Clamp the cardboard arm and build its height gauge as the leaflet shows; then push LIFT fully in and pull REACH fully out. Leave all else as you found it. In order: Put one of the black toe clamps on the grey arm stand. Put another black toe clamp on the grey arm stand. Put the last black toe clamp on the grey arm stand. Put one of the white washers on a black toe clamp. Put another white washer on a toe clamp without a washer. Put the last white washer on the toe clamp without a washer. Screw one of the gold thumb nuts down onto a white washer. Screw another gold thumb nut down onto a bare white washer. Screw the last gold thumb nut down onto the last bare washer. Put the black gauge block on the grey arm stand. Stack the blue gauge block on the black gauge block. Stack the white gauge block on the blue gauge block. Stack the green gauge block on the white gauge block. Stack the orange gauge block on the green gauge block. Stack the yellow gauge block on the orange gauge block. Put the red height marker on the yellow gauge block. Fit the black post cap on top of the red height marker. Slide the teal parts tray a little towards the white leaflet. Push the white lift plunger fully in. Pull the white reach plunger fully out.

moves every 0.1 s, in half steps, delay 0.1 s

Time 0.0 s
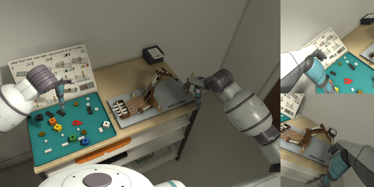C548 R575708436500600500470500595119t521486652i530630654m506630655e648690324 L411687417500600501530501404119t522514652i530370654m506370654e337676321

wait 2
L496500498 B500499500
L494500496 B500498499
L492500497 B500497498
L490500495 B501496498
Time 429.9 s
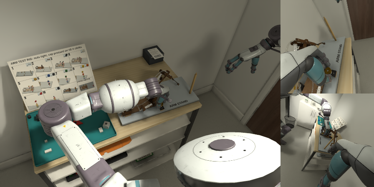C548 R650695475500600500400500500119t521486652i530630654m506630655e691638371 L538733446501600500457501410028t521467653i534418654m509418654e421672372

L500500500t501494499i500501500m500502499
Lt501486497i499505499m500505498
Lt502477493i499510497m499510496
Lt503473491i499511497m499511496
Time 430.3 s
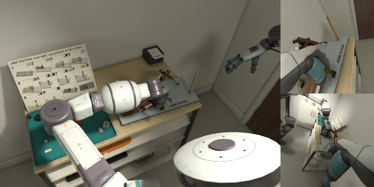C548 R650695476500600500400500500119t521486652i530630654m506630655e691638371 L538733446501600501461501408024t522465653i533420654m509421653e422673373

Lt503472490i499510497m499510496
L500498504500504500500t502474491m500509497
L503498503500518500500t502474491
L503498503500534500500
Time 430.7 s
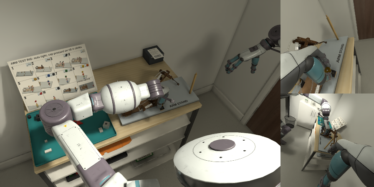C548 R650695475500600500400500500119t521486652i530630654m506630655e691638370 L538733446500600501460501408016t522461652i533424653m508426652e421673373

L503498503500542500500e492494492
L503498503500544500500t499473490i499510497
L504498502501544498500
L504498502501544498500
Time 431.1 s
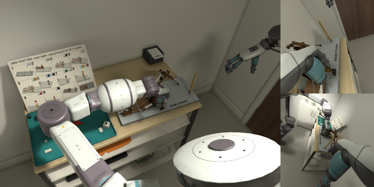C548 R650695476500600500400500500119t521486652i530630654m506630655e691638371 L537733446499600501437501422016t527462653i533423653m508427652e420672371

L506498502500544500500t495473491m500506498
L506498500498544499500t493474490i498512496m500505498e508508508
L504498502498544499500
L506500502501544498500
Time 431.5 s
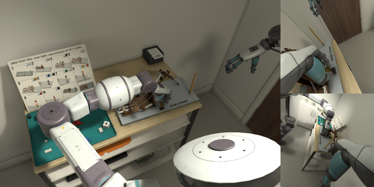C548 R650695475500600500400500500119t521486652i530630654m506630655e691638370 L537733446500600501416500446015t528461652i534423653m508427652e420674371

L506500502501544498500
L506498500500542500500t494476491e519516517
L507498499500526500500
L507498499
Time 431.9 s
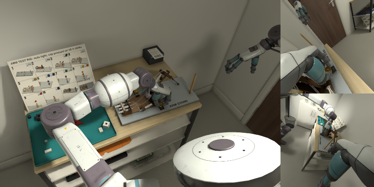C548 R650695476500600500400500500119t521486652i530630654m506630655e691638371 L537733446500600502403501474014t527459652i533421654m508429651e422678373

L507498499498504499500t491476491i499514496m501502499
hold
Lt490476491
Lt495483494i498510497
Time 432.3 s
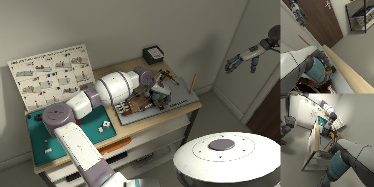C548 R650695476500600500400500500119t521486652i530630654m506630655e691638371 L537733447500600501403501477014t527460652i534422654m508429651e423678374

Lt497494498i499503499m500501500
Lt500500499i500499500m500499500
Lt499500500i500499500
Lt499500500i500499500m500498500
Li500498500m500498500
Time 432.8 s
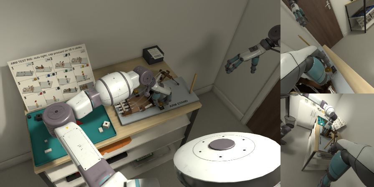C548 R650695476500600500400500500119t521486652i530630654m506630655e691638370 L538733447500600501403500478017t529463652i534421654m508429651e423678374

Lt499501499i500496500m500495500
Li500497500m500495500
Li500499500m500495501
Lt499500500i500502500
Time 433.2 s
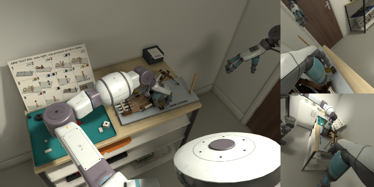C548 R650695476500600500400500500119t521486652i530630654m506630655e691638370 L538733446500600501402501478023t528465652i534418654m508425651e423678374

Lt499500500i500502500m500500501
Lm500501500
Lt499499500
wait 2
L500488500
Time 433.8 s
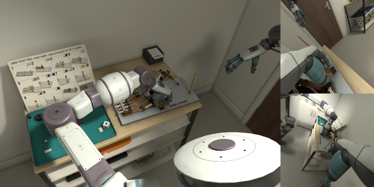C548 R650695476500600500400500500119t521486652i530630654m506630655e691638370 L538733446500600501402501478023t527465652i534419654m508424652e423678374

L500478500
L502470501t500499500
L496470498500498500500t498502501i500497501m500495501
L473472493502492501500t497507501i500493501m501490502e478478480
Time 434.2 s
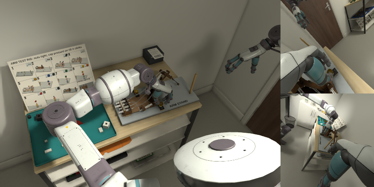C548 R650695476500600500400500500119t521486652i530630654m506630655e691638371 L538728446501600501402501478023t527465652i534419654m508424652e423677374

L445478486506484502500t496508501i500493501m501489502e455476458
L420480478506478500500t497506500i500495500e434480434
L405484474506474500500m501496501e430488423
L400488476507472503500t498501500e432486418
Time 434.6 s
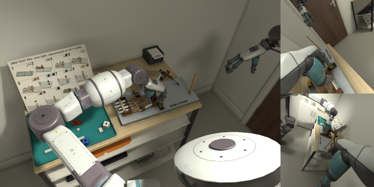C548 R650695476500600500400500500119t521486652i530630654m506630655e691638371 L525723443499600505406501465040t523472653i534412655m509412654e414673365

L400492476507472505500i500499500e436490415
L401492477507472505500e444490416
L400496476505472504500e450494417
L399494478507472505500e454498416
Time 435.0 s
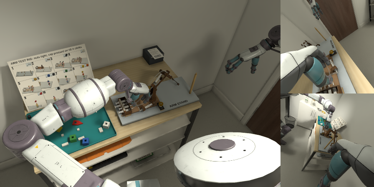C548 R650695476500600500400500500119t521486652i530630654m506630655e691639371 L503721438495599510416501446041t521473653i534411655m509411655e400671347

L399498478506472507500e457502415
L401498479504472506500e463500418
L400498480504472506500e469502422
L400500480504472506500e473506424
